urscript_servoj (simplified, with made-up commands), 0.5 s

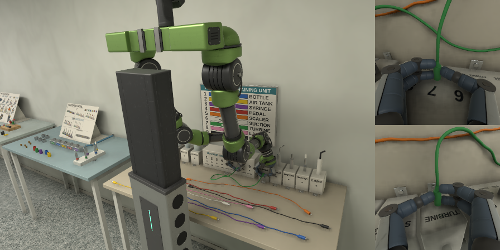R joints -11 11 72 -26 -84 -90, 517 -154 43, -6 23 -97, -22 94 24, 7, tips 0 -13 128, 12 10 130, -12 12 130. L joints -30 16 67 -23 -96 -55, 490 2 44, 5 -23 -97, -6 97 -23, 6, tips 0 12 127, 12 -11 130, -12 -12 131. Torso joints 828. Base. Camera -708 -806 866, 67 67 -33, 69 -72 -8
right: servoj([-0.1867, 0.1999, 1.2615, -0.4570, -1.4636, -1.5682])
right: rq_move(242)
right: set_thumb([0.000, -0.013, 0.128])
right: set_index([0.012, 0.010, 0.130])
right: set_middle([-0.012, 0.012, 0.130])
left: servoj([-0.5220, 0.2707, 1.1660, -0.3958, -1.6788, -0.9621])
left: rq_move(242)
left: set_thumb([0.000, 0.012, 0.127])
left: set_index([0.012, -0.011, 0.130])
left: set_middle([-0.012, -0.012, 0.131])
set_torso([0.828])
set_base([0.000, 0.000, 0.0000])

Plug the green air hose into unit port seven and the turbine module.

right: servoj([-0.1867, 0.1682, 1.3111, -0.4574, -1.4685, -1.5704])
right: rq_move(255)
right: set_thumb([0.000, -0.004, 0.123])
right: set_index([0.012, 0.003, 0.126])
right: set_middle([-0.012, 0.004, 0.126])
left: servoj([-0.5333, 0.2494, 1.2008, -0.3909, -1.6892, -0.9585])
left: rq_move(255)
left: set_thumb([0.000, 0.004, 0.122])
left: set_index([0.012, -0.003, 0.126])
left: set_middle([-0.012, -0.002, 0.126])
set_base([0.001, 0.000, 0.0014])
